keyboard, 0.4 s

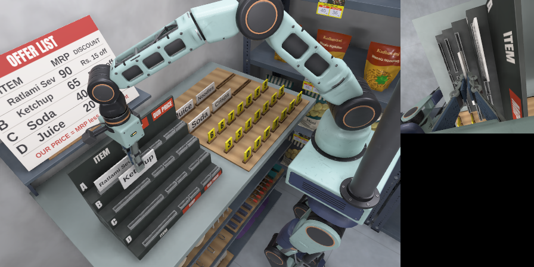R -243 624 520, 1 100 0, -76 0 65, 4. Base. Camera 847, -7 70 71, 100 10 0

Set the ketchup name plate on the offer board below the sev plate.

> a28 f11 s36 x4
